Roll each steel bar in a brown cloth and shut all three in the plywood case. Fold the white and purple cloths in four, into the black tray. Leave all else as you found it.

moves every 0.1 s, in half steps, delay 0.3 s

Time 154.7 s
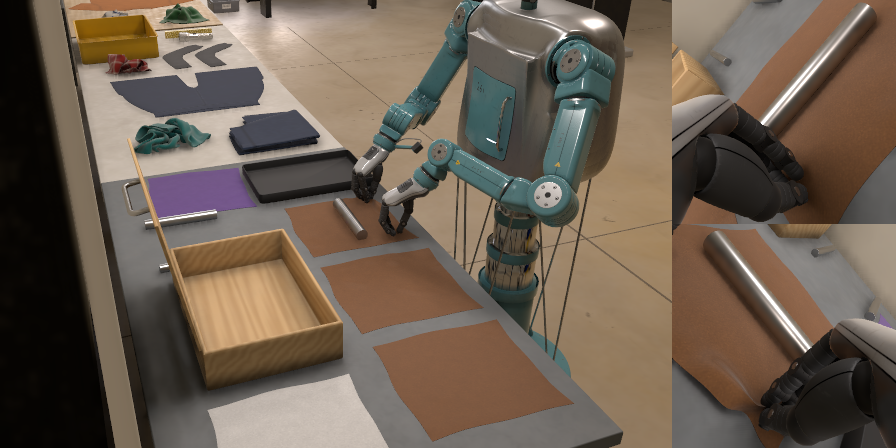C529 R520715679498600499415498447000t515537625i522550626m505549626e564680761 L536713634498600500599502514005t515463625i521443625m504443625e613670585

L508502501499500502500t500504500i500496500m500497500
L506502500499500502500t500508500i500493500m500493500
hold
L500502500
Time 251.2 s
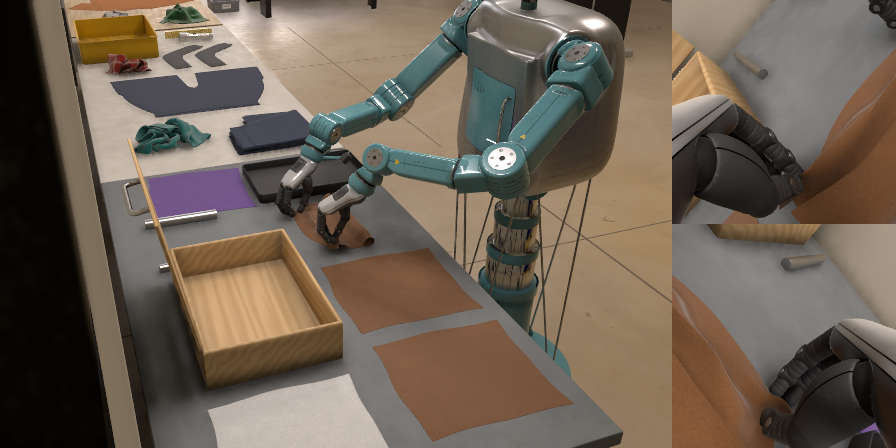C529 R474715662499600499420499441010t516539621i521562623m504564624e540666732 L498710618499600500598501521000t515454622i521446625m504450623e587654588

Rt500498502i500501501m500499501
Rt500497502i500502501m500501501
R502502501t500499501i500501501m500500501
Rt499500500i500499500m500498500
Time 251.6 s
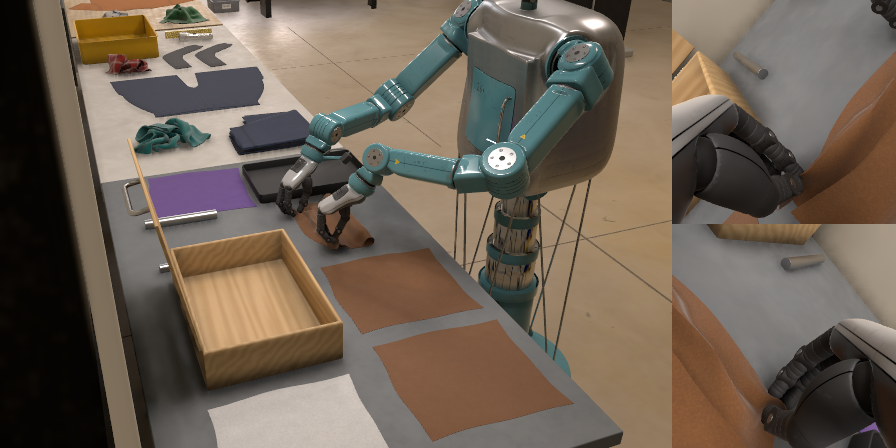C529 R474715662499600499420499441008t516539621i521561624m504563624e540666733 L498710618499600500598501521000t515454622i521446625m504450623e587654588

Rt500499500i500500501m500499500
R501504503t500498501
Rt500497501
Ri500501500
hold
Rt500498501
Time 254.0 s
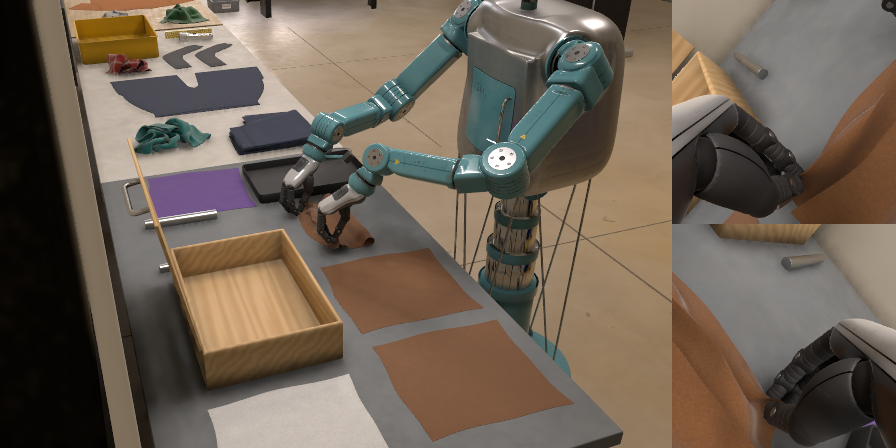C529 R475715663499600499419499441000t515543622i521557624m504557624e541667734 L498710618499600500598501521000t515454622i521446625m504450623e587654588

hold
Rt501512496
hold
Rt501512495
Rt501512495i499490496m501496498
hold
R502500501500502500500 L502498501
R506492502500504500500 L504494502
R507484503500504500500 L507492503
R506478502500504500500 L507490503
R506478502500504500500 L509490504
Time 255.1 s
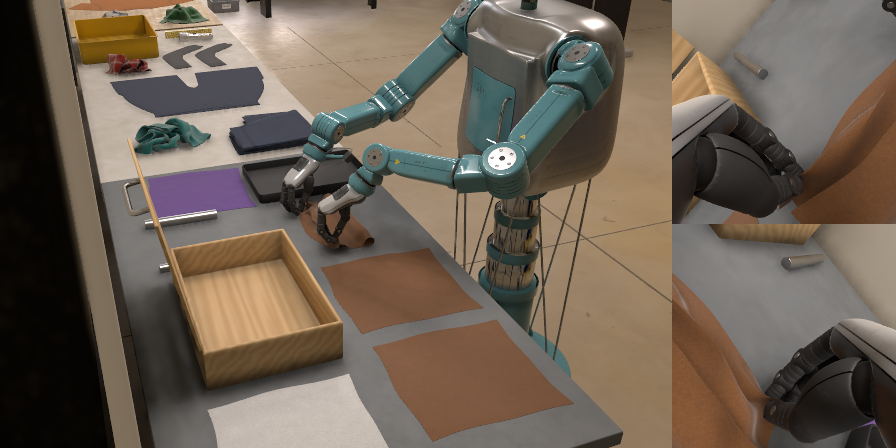C529 R476715663499600499419499441000t516544622i522557625m505556625e541667734 L498709618499600500598501521000t515454622i521446625m504450623e587654588

R506480502500504500500 L507492503
R506480502500506500500e494496508 L507492503
R506478502e495496507 L507492503
R504484502500504500500e498498504 L507492503
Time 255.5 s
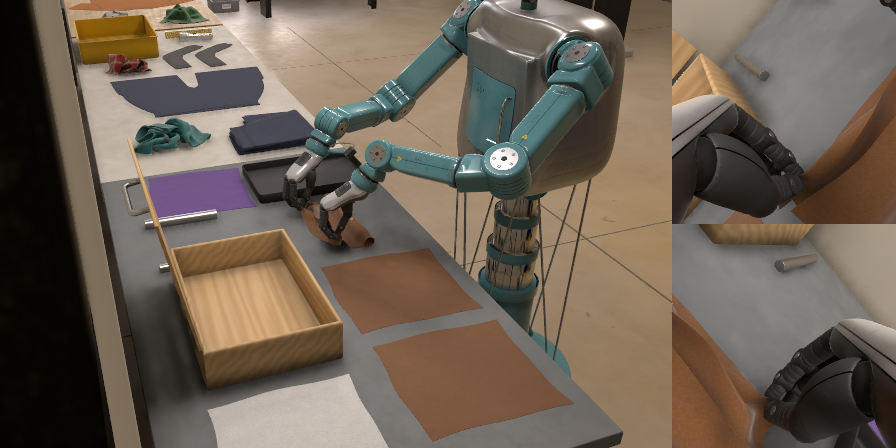C529 R477711664499600499417499444000t516544622i522557625m505556625e541667736 L500707619499600500598501521000t515454622i521446625m504450623e588654586

R504494502
hold
R500500500
hold
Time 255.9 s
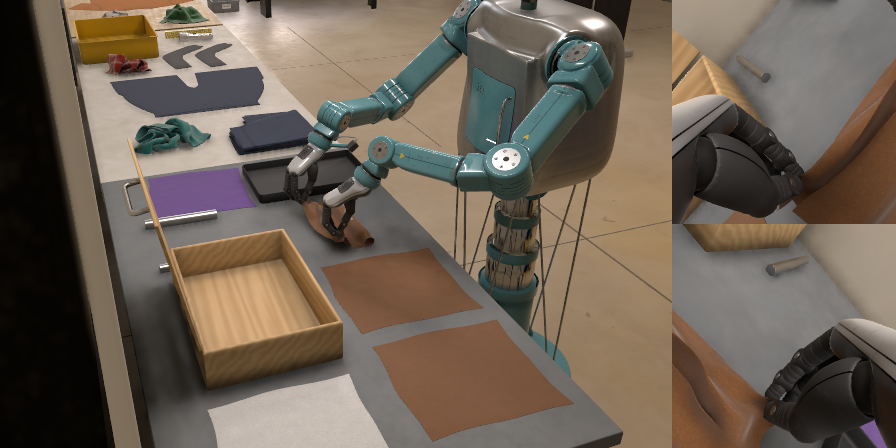C529 R478707664499600499415499447000t516544622i522557625m505556625e541667737 L501706619499600500598501521000t515454622i521446625m504450623e588653586

R500498500
R507490503 L506494502
R515480506 L511488505
R520478509 L516486504
R520478510 L517488505
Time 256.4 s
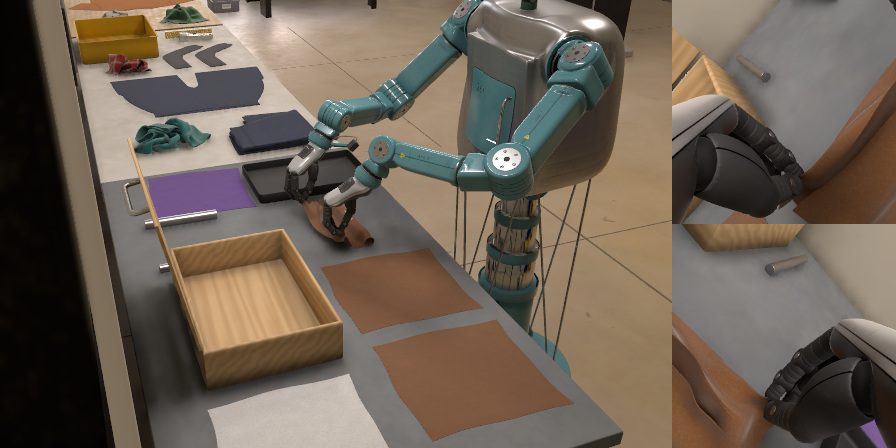C529 R479707664499600499415499447000t516544622i522557625m505556625e541667737 L502706619499600500598501521000t515454622i521446625m504450623e588653586

R520482510 L517490505
R522484509 L515490506
R522488509 L517492507
R520492509 L517496505
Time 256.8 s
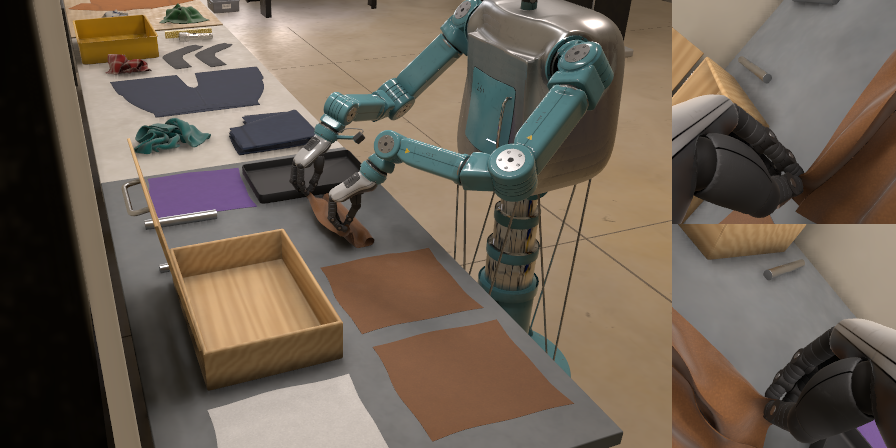C529 R483702666499600499415498447000t516544622i522557625m505556624e541668740 L505703620499600500598501521000t515454622i521446625m504450623e590653584

R520496509 L517500505
R522498509 L518500508
R521500511 L520500509
R521500511 L520500509
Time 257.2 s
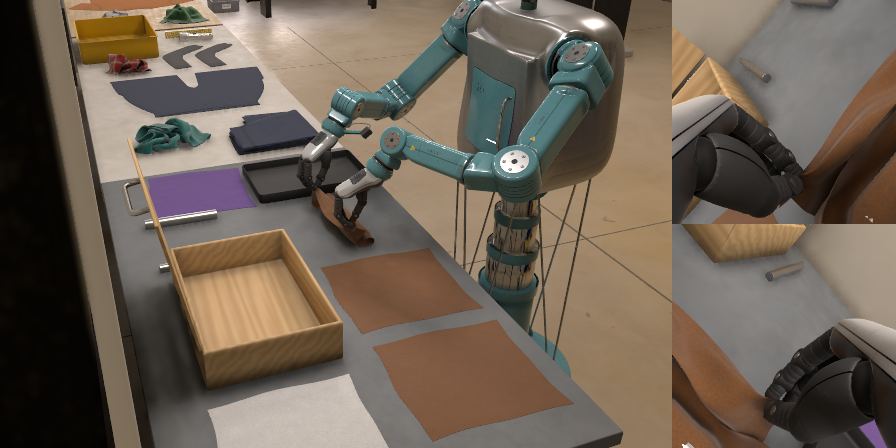C529 R487700668499600499415498447000t516544622i522557625m505556624e543669743 L508701622499600500598501521000t515454622i521446625m504450623e591653583

R522500509 L521502507
R522498509 L519502506e508498490
R524500510 L519502506
R522502509 L518502508
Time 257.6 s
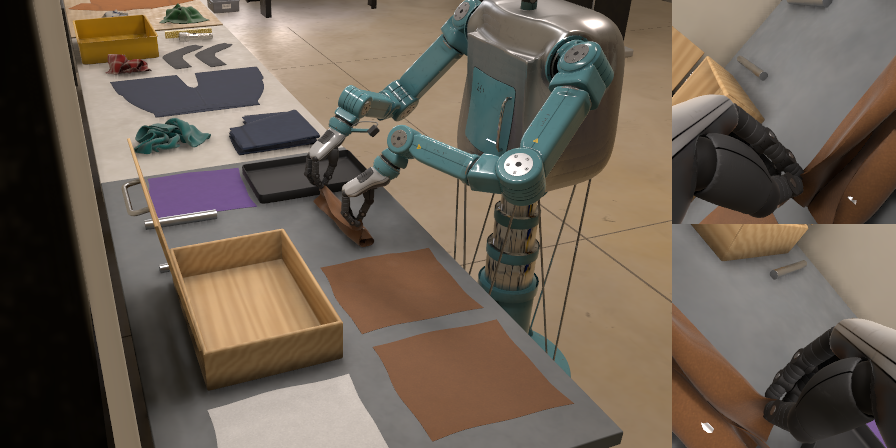C529 R492699670499600499415498447000t516544622i522557625m505556624e545671746 L513701623499600500598501521000t515454622i521446625m504450623e593654582

R522504509 L518506508
R524508510 L519508506
R524514510 L519510506
R524518510 L517514507
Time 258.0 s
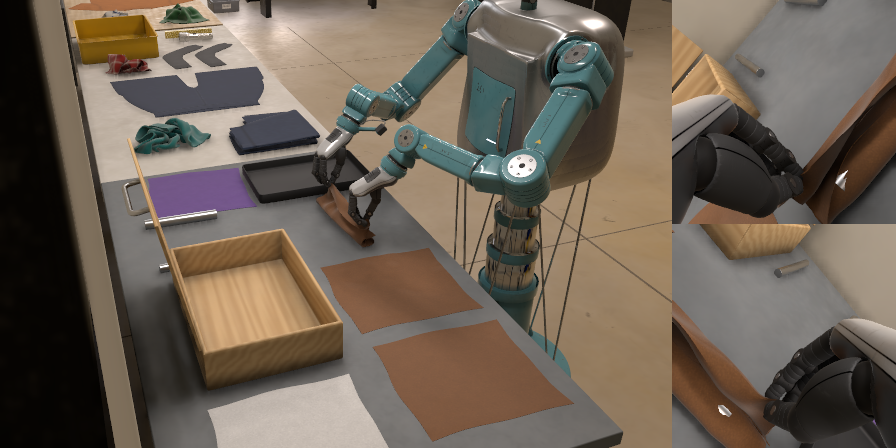C529 R497700672499600499415498447000t516544622i522557625m505556624e547673749 L517702625499600500598501521000t515454622i521446625m504450623e595655580

R520520510 L515514506
R518520508 L513514505
R517518507 L512514503
R515518506 L512514503
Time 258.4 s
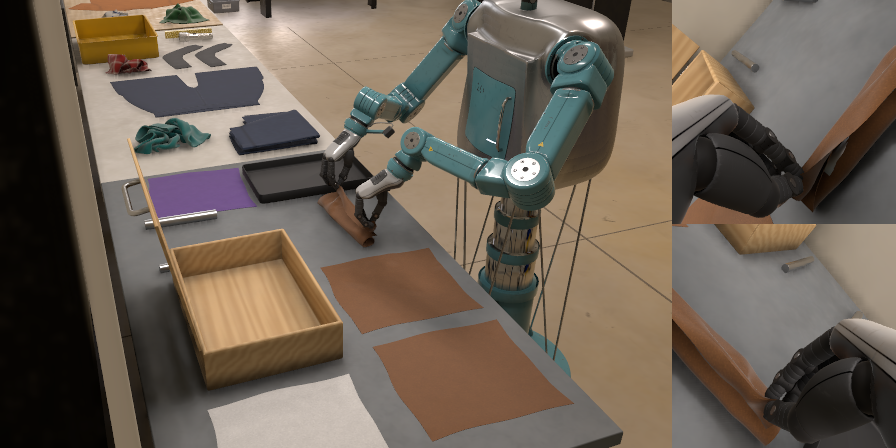C529 R502703675499600499415499447000t516544622i522557625m505556624e551675753 L521705626499600500598501521000t515454622i521446625m504450623e598657580

R511518505 L509512504
R511518505 L507512503
R508518506 L506512502
R507516505 L506512500
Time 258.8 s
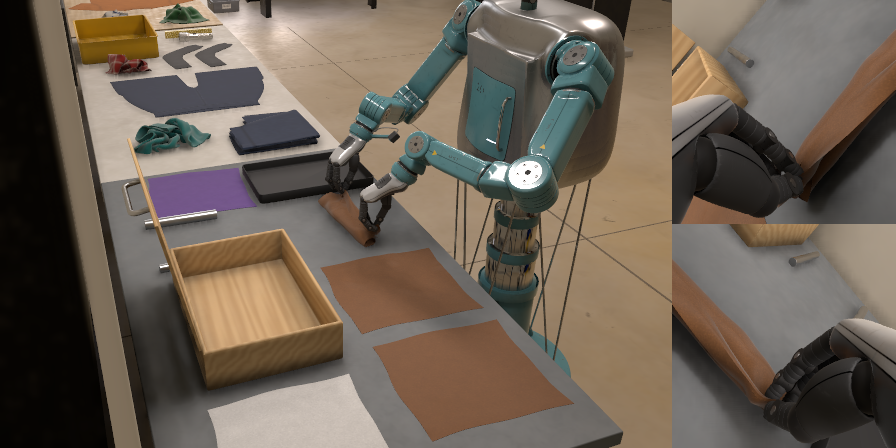C529 R505706676499600499415499447000t516544622i522557625m505556624e553677755 L523707627499600500598501521000t515454622i521446625m504450623e599658580

R504510502
hold
hold
hold
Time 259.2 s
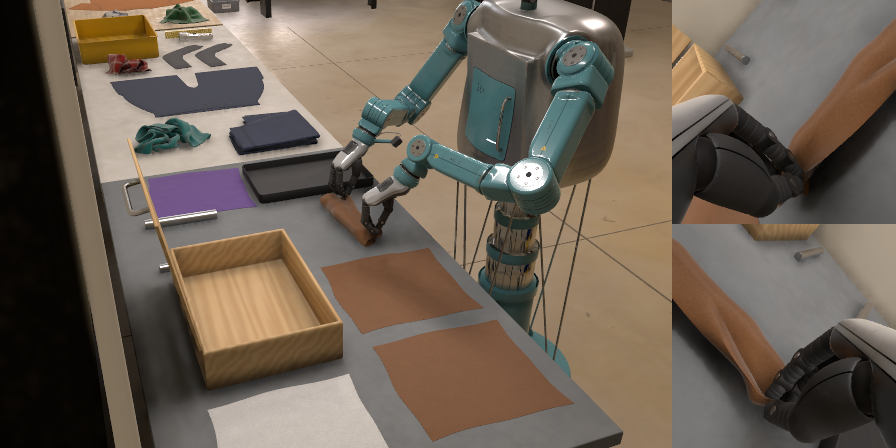C529 R507710677499600499415499447000t516544623i522557625m505556624e556678756 L524710628499600500598501521000t515454622i521446625m504449623e600659580

R506506502 L504506502
R509510504 L507510503
R509510504 L509512504
R507508503 L508510501
R507508503 L506508500
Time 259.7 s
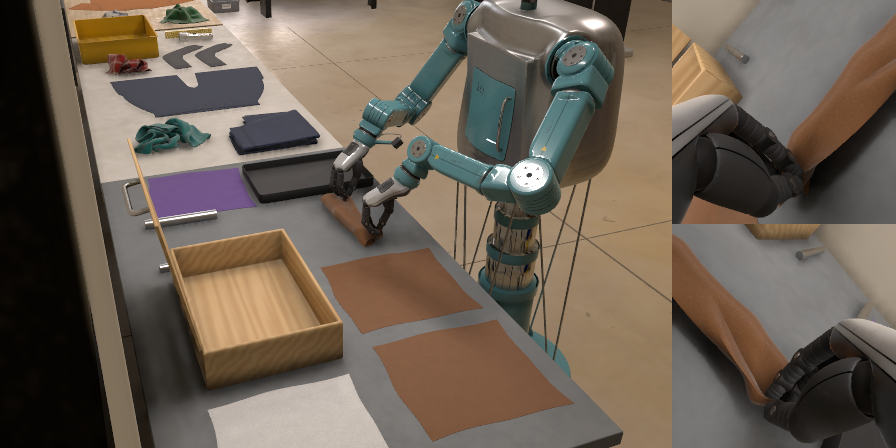C529 R508711677499600499415499447000t516544623i522557625m505556624e556678756 L525710628499600500598501521000t515454622i521446625m504450623e601659580

Lt504473485i498522489
R502502501t501507497i499493498m500498499 L502504501t503482491i499515493m501503498
Rt500496500i499500500m499503500 Lt501499499i499502498m501495501
Rt499489502i500504501m499505501 Lt499512502i499493500m500490502
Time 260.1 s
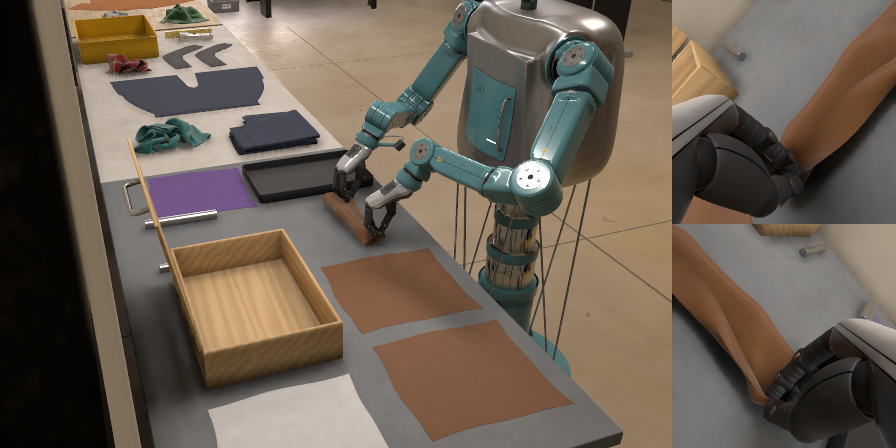C529 R509713678499600499415499447000t516544623i522557625m505556624e558679757 L526712628499600500598501521000t515454622i521446625m504449623e602660580

Rt499488502i500505501m500506501 L500500500t499514502i499492500m500489502
Lt500514502i499493501m500491502
Rt500496500i500502500 Lt500506501i500497501m500497501
Lt500501500
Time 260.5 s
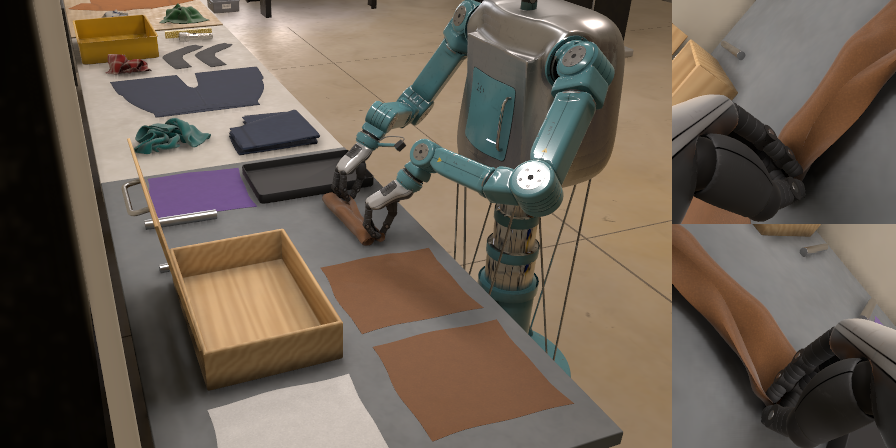C529 R509713678499600499415499447010t515535624i521560625m504560625e558679758 L526712628499600500598501521008t515463624i521441625m504441625e602660581

Rt501498500i500502500m500501500 Lt500501500i500499500m500499500
Rm500502500
R502500501t500497500i500503500m500503500 L502500501t500502500i500498500
R506500502i500503500 L506500502t500502500i500497500m500498500
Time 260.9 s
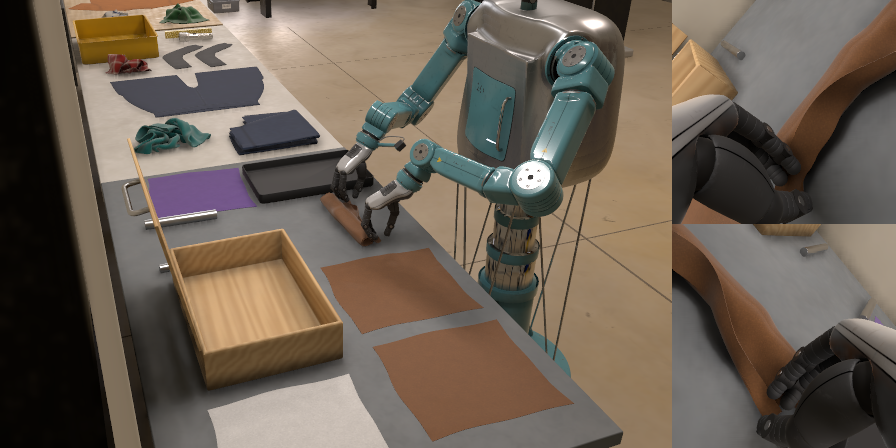C529 R509713678499600499415499447016t515531624i521562625m505563625e558679758 L526712628499600500598501521017t515469624i521437626m504437626e602660581

R507500503t500498500m500502500 L508500501t500502500i500498500
R507500503t500497500i500503500m500503500 L508500501t500503500i500497500m500496500
R507500503 L507500503t500502500m500498500
R509498504t500496500i500504500m500504500 L509498504t500504500i500496500m500496500
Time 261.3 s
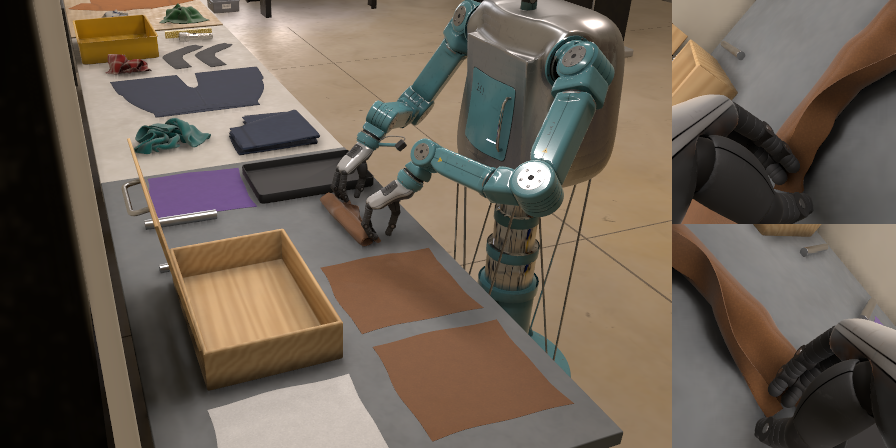C529 R510713678499600499415499447022t515528624i521565626m504565625e558679758 L527712629499600500598501521021t515471624i521435626m504435626e602660580

R509492504i500502500m500502500 L509494504t500502500i500498500m500499500
R512486503t500496500i500504500m500504500 L510488502t500504500i500496500m500496500
R511482505t500498500i500502500m500502500 L512482503t500502500i500499500m500498500
R509478504t500496500i500504500m500504500 L510480502t500505500i500496500m500495500e499488491
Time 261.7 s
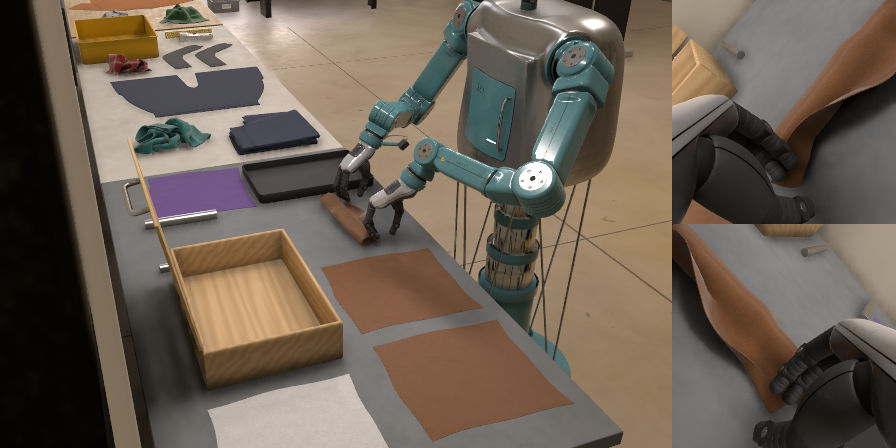C529 R512712679499600499415499447029t515525624i521569626m504569625e559679759 L529712629499600500598501521028t515475624i521431626m504432626e603661580

R506478502t500498500i500502500m500502500 L506478500t500502500i500499500m500498500
R500476496500502500500t500495500i500504500m500504500 L502478496500506500500t500504500i500496500m500496500
R496478490501506498500t500498500i500502500m500502500 L500476494500512500500t500502500i500498500m500499500
R491476479501506498500t500495500i500505500m500505500 L498474490500514500500t501504500i500496500m500496500
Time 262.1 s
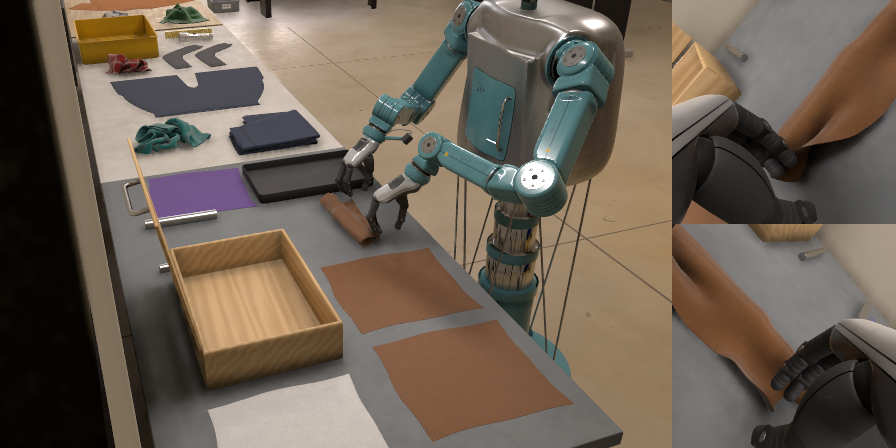C529 R514708679499600499415498447036t515522624i521572626m504573625e559679760 L531708630499600500598501521035t515478624i521428626m504428626e603660579

R488474471500506500500t500498500i500502500m500502500e477494462 L496474488500514500500t501502500i500499500m500499500
R485474463500508500500t500495500i500505500m500505500 L493472486500514500500t500504500i500496500m500496500
R481472457501508498500t501498500i500502500m500501500 L490468483500514500500t500502500i500498500m500499500
R477472451501506498500t501494500i500505500m500505500 L489466480501514498500t500504500i500496500m500496500
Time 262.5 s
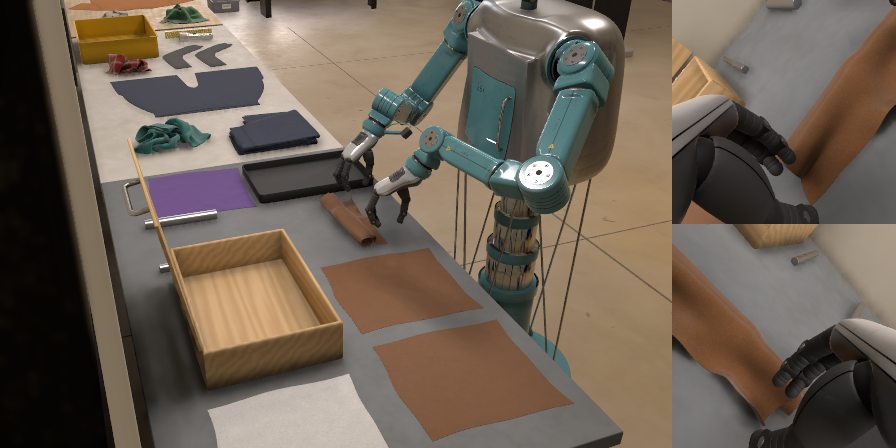C529 R512702676500600499413499450045t515517624i521577626m504577626e556678754 L531702628499600500599501512043t515482624i521424626m504424626e604655575

R477472451500506500500 L489468480501512498500
R485482470 L493480486500508500500
R494492489 L496492494
hold
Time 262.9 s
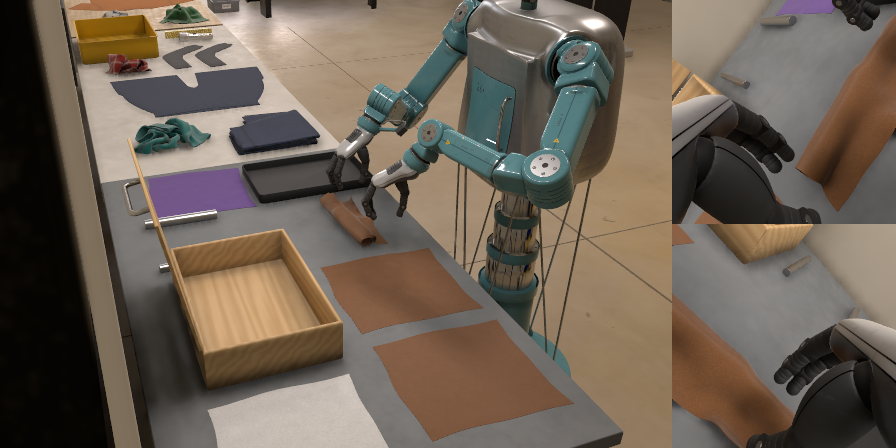C529 R508697667501600500411500455053t515513624i521581626m504581626e552676745 L529696624500600500600500503049t515485624i521421626m504421626e604651572

hold
hold
R499506482500502500500t500498500i500502500m500502500e489490491 L508494490
R497510466500504500500e479482478 L517488479
R495510459t500497500i500503500m500503500e485486470 L520486474
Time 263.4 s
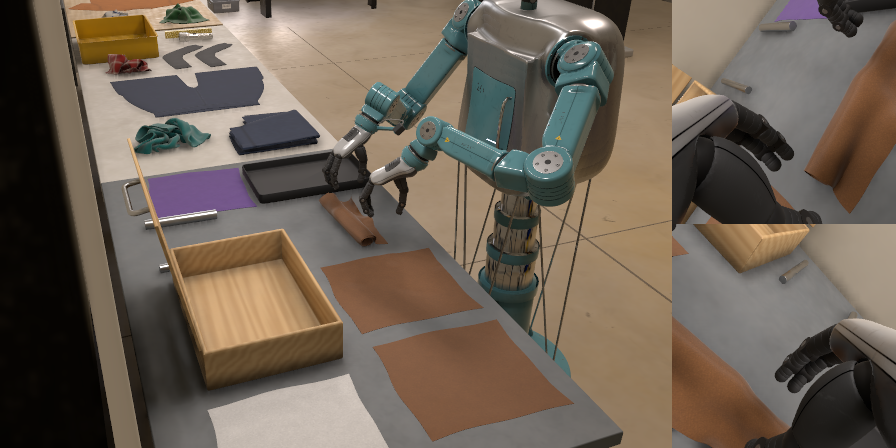C529 R507696664500600500410500456057t515511624i521582626m504583626e550675740 L528694623499600500600501500051t515486624i521420626m504420626e604649571

R497512460500502500500e496494468 L518484473
R497514466500504500500t500497500i500503500m500503500 L518484473
R497516471500504500500 L518484473
R499518478499504502500t500497500i500503500m500503500 L519484475
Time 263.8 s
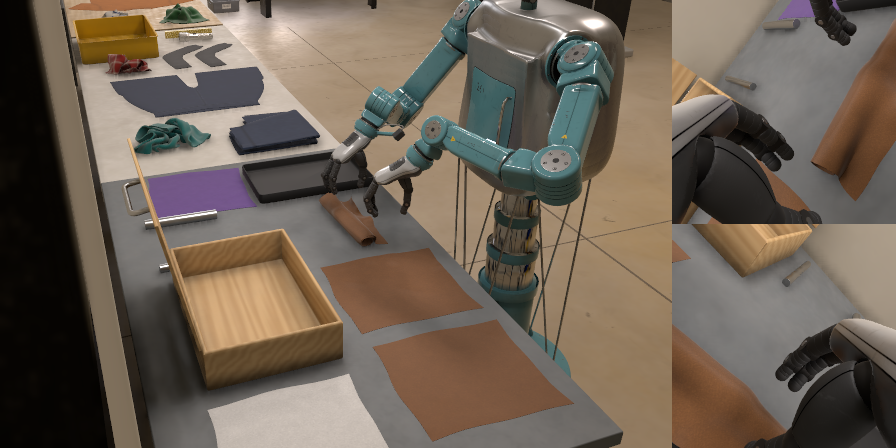C529 R506697659500600500410500457061t515509624i521584626m504585626e547673736 L531692620499600500600501500051t515486624i521420626m504420626e608647568

R498518484 L519484475
R499520491500502500500 L520484474
R500522494 L518484473
R500526494 L517484475
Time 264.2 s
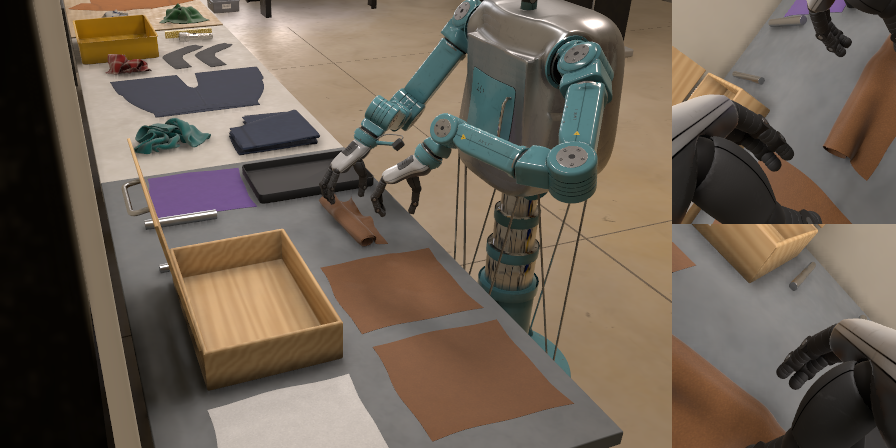C529 R506701652500600500408500460068t515506624i521588626m504588626e548672730 L535688613499600500600501500051t515486624i521420626m504420626e615643563

R500528496 L519484475
R501528498 L519484475
R501530498 L518484473
R499534497 L518484473
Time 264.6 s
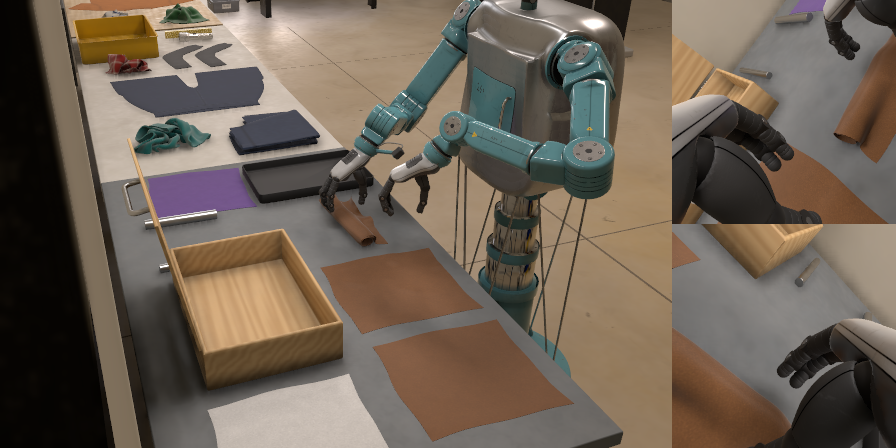C529 R506705650500600500408500461069t515505624i521589626m504589625e549673729 L539685608499600500600501500051t515486624i521420626m504420626e619640561

R499532497 L517486475
R500520500 L511490485
hold
R499502502 L500500500
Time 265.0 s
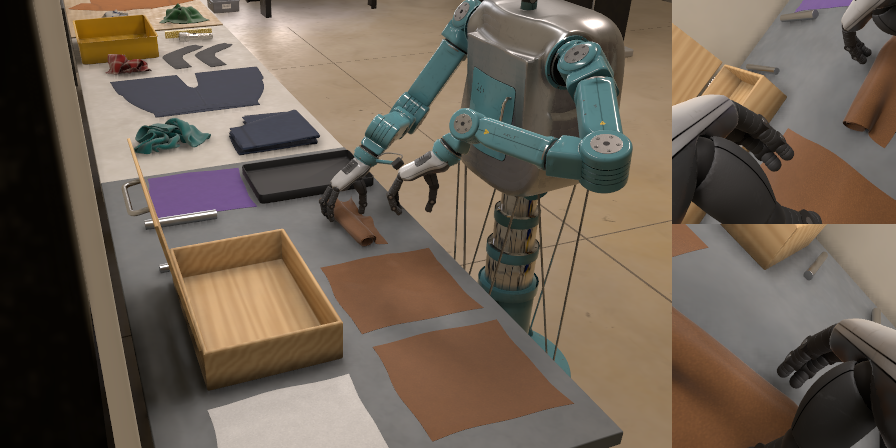C529 R506712650500600500408500461069t515505624i521589626m504589625e551674729 L543682603499600500600501500051t515486624i521420626m504420626e626635558

hold
hold
hold
Rt500507500i500496500m500494500
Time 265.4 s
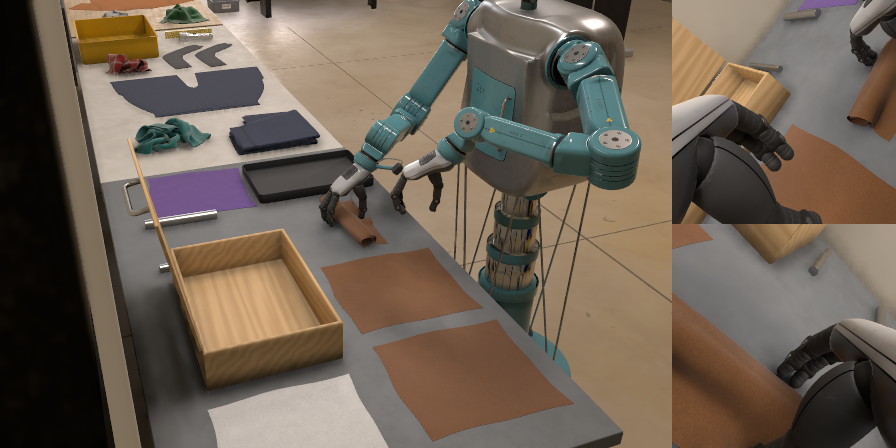C529 R506715650500600500408500461069t515505624i521589626m504589625e552675729 L544681601499600500600501500051t515486624i521420626m504420626e628633558

Rt500512500i500490500m500489500
Rt500513500i500489500m500488500
Rt500511500i500489500m500488500
Rt500510500i500488500m500488500
Rt500509500i500487500m500487500
Rt500510500i500486500m500487500
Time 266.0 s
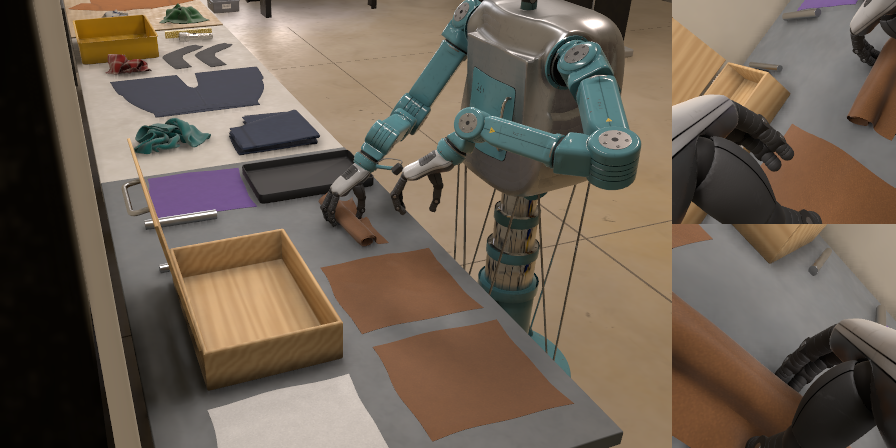C529 R506715650500600500408500461047t515516624i521579626m504578626e552675729 L544681601499600500600501500051t515486624i521420626m504420626e628633558

Rt500507499i499494499m500497499
Rt502523494i499485495m500491496
Rt503537487i499477491m500485494
Rt504540485i499474490m501484494
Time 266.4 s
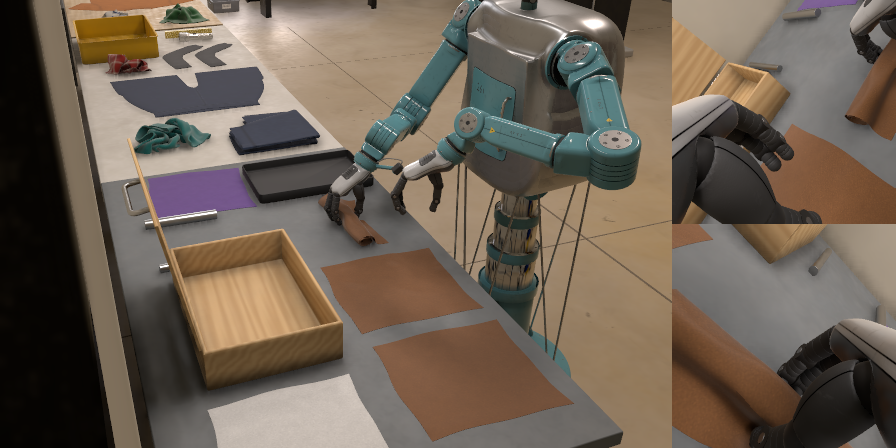C529 R506714650500600500408500461030t515521625i522566626m504566627e552675729 L544681601499600500600501500051t515486624i521420626m504420626e628633558

Rm501484494
hold
hold
Rt504541484m500483493
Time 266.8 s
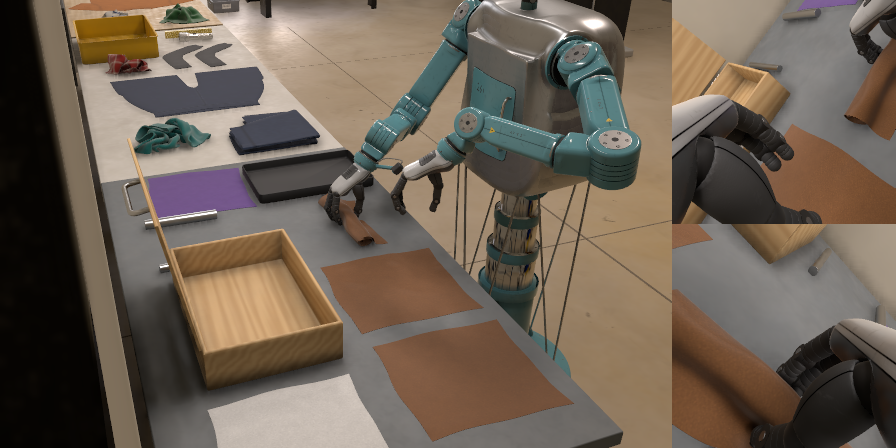C529 R506714650500600500408500461029t515522625i523566626m504566626e552675729 L544681601499600500600501500051t515486624i521420626m504420626e628634558

Ri496474489
hold
hold
hold
hold
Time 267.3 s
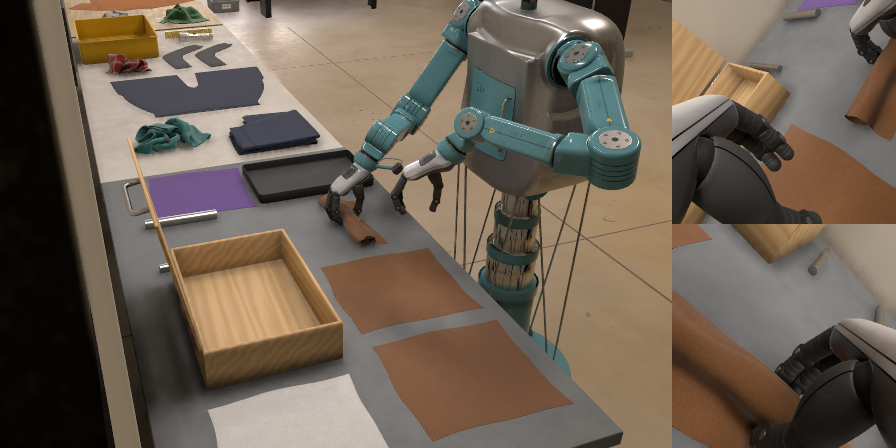C529 R506714650500600500408500461029t515522625i523565626m505567626e552675729 L544681601499600500600501500051t515486624i521420626m504420626e628634558

hold
hold
hold
hold
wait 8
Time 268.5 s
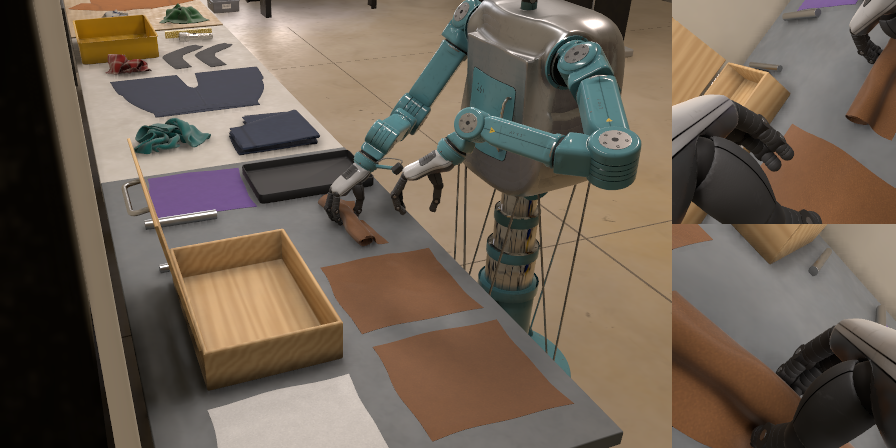C529 R506714650500600500408500461029t515522625i522565626m505567626e552675729 L544681601499600500600501500051t515486624i521420626m504420626e628633558

hold
hold
hold
hold
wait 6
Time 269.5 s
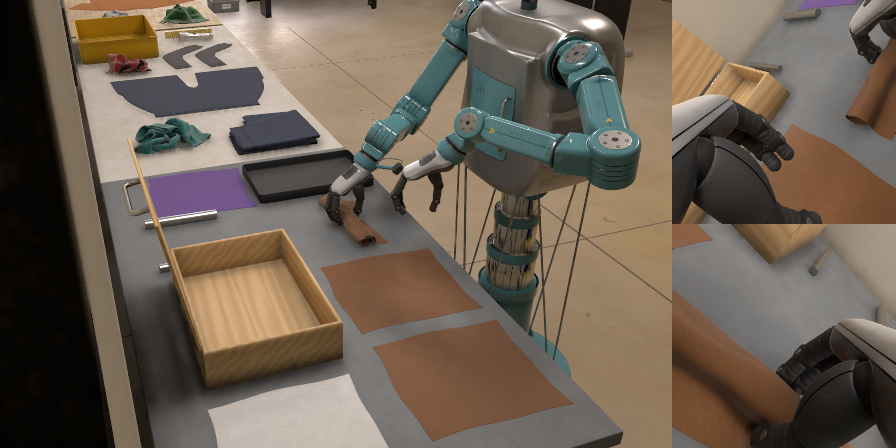C529 R506714650500600500408500461029t515522625i522565626m505567626e552675729 L544681601499600500600501500051t515486624i521420626m504420626e628633558

hold
R500498500
R500496500
R500492500
R500488500m500482493
R498482499
R499478497i498473489
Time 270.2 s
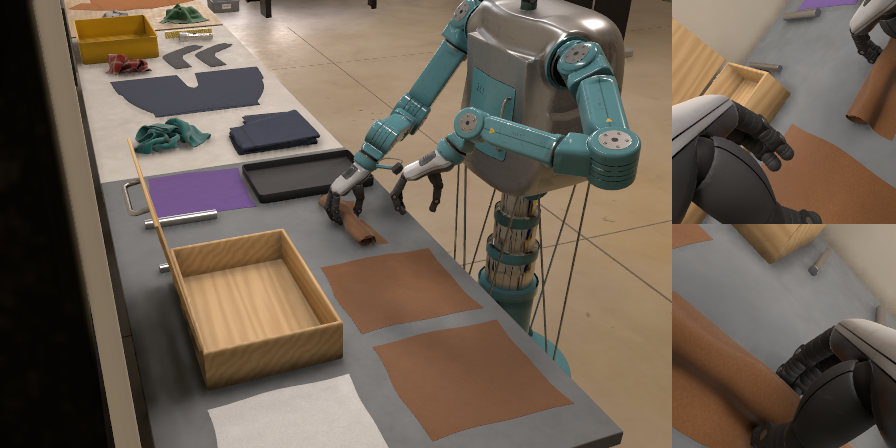C529 R506714650500600500408500461029t515522625i522566626m505567626e552675729 L544681601500600500600500500051t515486624i521420626m504420626e628634558

R499474497t505541484
R502478501
R498472499t504535487i490485494m500486494
R497464497t505530490i490490496m500487495
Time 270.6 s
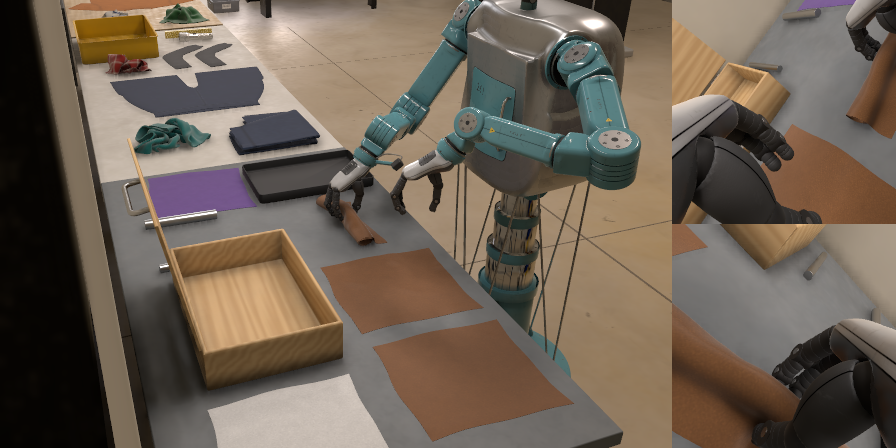C529 R506711650500600500408500461021t514525625i530557624m504564626e551674729 L544681601499600500600501500051t515486624i521420626m504420626e628633558

R499454497t505525493i492491497m500488496
R498456499t504519495i497491497m501489496e484486497
R500474500t502508498m500495498
Rt501504500m500498500
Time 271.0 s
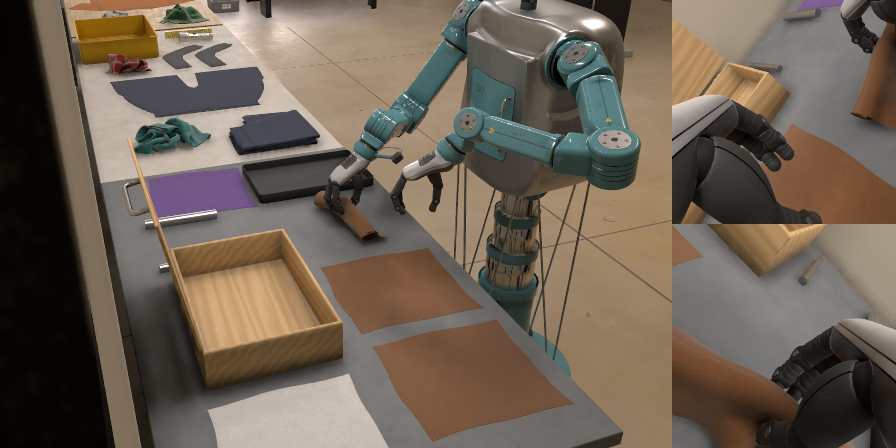C529 R505706650500600500408500461020t513527624i523559625m504564627e550673728 L544681601500600500600500500051t515486624i521420626m504420626e628633558

Rt501505499i499494499
Rm500498500
Rt501503499i500495499m500498500
Rt501501500i500497499
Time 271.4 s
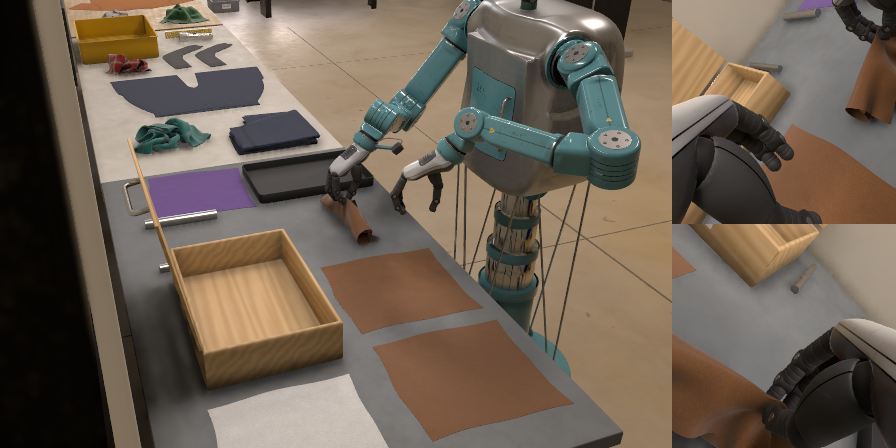C529 R505701649500600500408500461000t515540622i521554624m504555624e548671727 L544681601499600500600501500051t515486624i521420626m504420626e628633558

Rt500499500i500498499m500499500
Rt500498501i500499500
Rt500498501m500501501
Rt500498501i500501501
